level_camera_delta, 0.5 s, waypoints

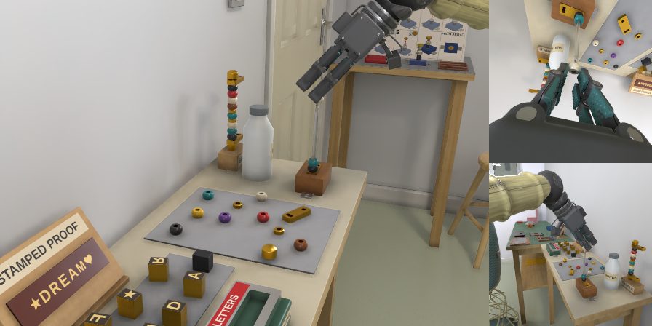R 129 202 909, -64 76 10, -28 -11 -95, 20. Camera 399, 1 36 93, 100 -2 0

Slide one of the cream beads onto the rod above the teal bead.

R499546497509500496492
